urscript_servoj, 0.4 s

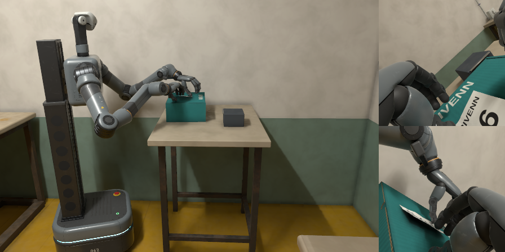R joints 11 48 -23 132 44 -34 8, 543 -67 943, 45 46 -76, 52 56 64, 27, tips 17 26 123, 25 69 125, 6 69 124, -15 69 121. L joints 36 25 -27 105 34 -57 9, 665 18 941, 35 -28 -90, -70 55 -44, 27, tips 17 -25 123, 26 -69 124, 6 -69 124, -15 -70 121. Torso joints 561. Base. Camera 210 -1752 1318, 22 92 -31, 97 -24 -1
servoj([0.1951, 0.8296, -0.4076, 2.3119, 0.7653, -0.5990, 0.1408]) # right
rq_move(184) # right
set_thumb([0.017, 0.026, 0.123]) # right
set_index([0.025, 0.069, 0.125]) # right
set_middle([0.006, 0.069, 0.124]) # right
set_ring([-0.015, 0.069, 0.121]) # right
servoj([0.6268, 0.4280, -0.4632, 1.8246, 0.5997, -0.9995, 0.1653]) # left
rq_move(182) # left
set_thumb([0.017, -0.025, 0.123]) # left
set_index([0.026, -0.069, 0.124]) # left
set_middle([0.006, -0.069, 0.124]) # left
set_ring([-0.015, -0.070, 0.121]) # left
set_torso([0.561])
set_base([0.000, 0.000, 0.0000])

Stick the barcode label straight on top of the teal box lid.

servoj([0.1945, 0.8245, -0.4193, 2.2980, 0.7625, -0.5899, 0.1318]) # right
rq_move(178) # right
set_thumb([0.017, 0.024, 0.124]) # right
set_index([0.025, 0.068, 0.125]) # right
servoj([0.6198, 0.4279, -0.4676, 1.8078, 0.6023, -0.9867, 0.1533]) # left
rq_move(140) # left
set_thumb([0.014, -0.010, 0.124]) # left
set_index([0.025, -0.069, 0.124]) # left
set_base([0.000, 0.000, -0.0004])
